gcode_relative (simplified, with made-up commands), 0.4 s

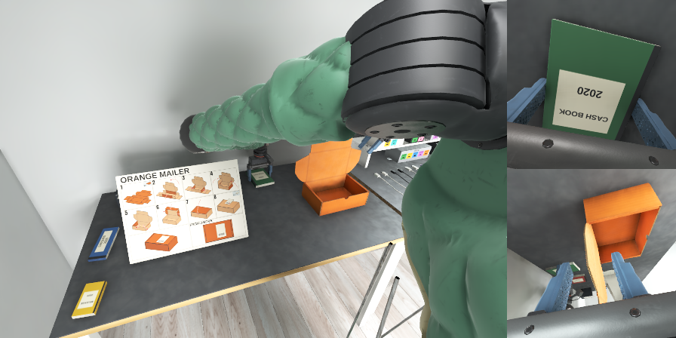R 857 -20 206, -27 56 -78, -90 -44 0, 50. L 843 479 14, 0 0 -100, -49 87 1, 104. Base. Camera -222 378 700, 85 11 -51, 13 -99 1

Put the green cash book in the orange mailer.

T1 G91 G1 X0.1 Y0.1 Z-0.1
T2 G91 G1 X0.9 Y0.5 Z19.3 A-0.1 B0.1 C0.0 S94.3
